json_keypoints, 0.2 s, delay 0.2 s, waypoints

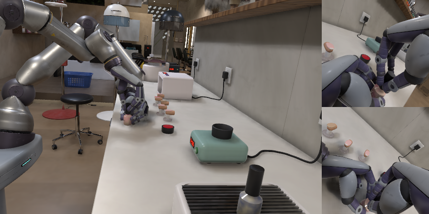R 449 228 63, 0 -13 -99, 99 11 -1, 5, tips 16 38 136, 23 53 136, 6 65 138, -12 55 133. L 450 222 23, -14 -88 -45, -99 16 0, 24, tips 17 -30 136, 24 -70 138, 6 -71 137, -11 -28 71. Camera 679 -611 303, -13 96 -26, 98 16 8
{"right": {"points": [448.5, 243.7, 181.9, 436.6, 227.2, 63.0, 461.1, 229.8, 62.7], "thumb": [16.1, 37.8, 136.4], "index": [22.5, 52.7, 136.2], "middle": [5.5, 65.5, 137.5], "ring": [-12.2, 55.3, 133.5]}, "left": {"points": [467.3, 328.4, 76.1, 428.8, 225.7, 22.6, 472.1, 218.8, 22.7], "thumb": [16.9, -30.2, 136.4], "index": [24.1, -69.6, 138.1], "middle": [5.5, -71.4, 137.2], "ring": [-11.0, -27.9, 70.8]}}

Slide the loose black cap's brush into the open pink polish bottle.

{"right": {"points": [460.4, 241.2, 181.8, 443.9, 231.0, 62.9, 462.3, 223.3, 62.7], "thumb": [14.9, 46.6, 134.0], "index": [22.7, 52.3, 136.0], "middle": [5.5, 58.6, 135.1], "ring": [-12.4, 56.2, 133.5]}, "left": {"points": [467.6, 327.8, 76.3, 436.3, 224.0, 22.8, 465.3, 219.4, 22.9], "thumb": [17.8, -46.5, 132.5], "index": [23.1, -57.5, 134.2], "middle": [5.5, -66.2, 135.2], "ring": [-10.9, -27.9, 71.4]}}
